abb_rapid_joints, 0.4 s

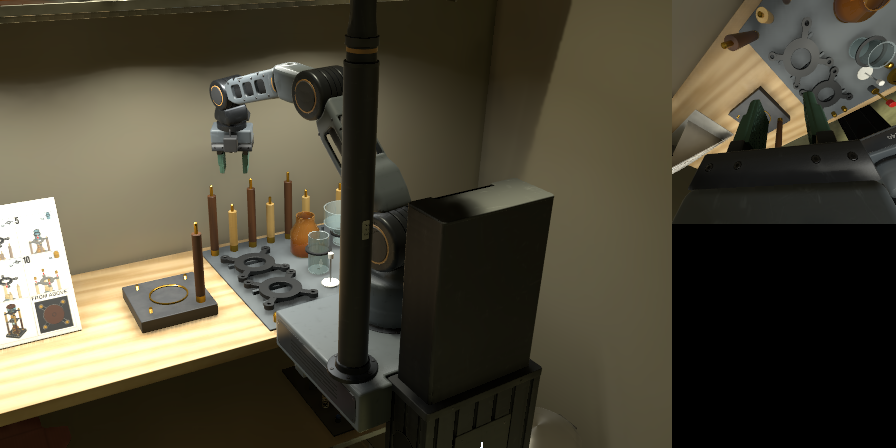R joints -10 36 71 -5 68 42, 614 87 283, 10 -6 -99, -51 -86 0, 44. Torso joints 588. Base. Camera -929 735 880, 78 -47 -41, -51 -86 2
MoveAbsJ [-10.3,35.9,71.2,-4.5,68.2,42.3], vmax, fine, tool0;
g_MoveTo 44.2;
Set_torso [587.9];
Set_base [0.0,0.0,0.0];

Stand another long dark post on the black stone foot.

MoveAbsJ [-2.1,48.6,57.3,-1.8,64.7,8.5], vmax, fine, tool0;
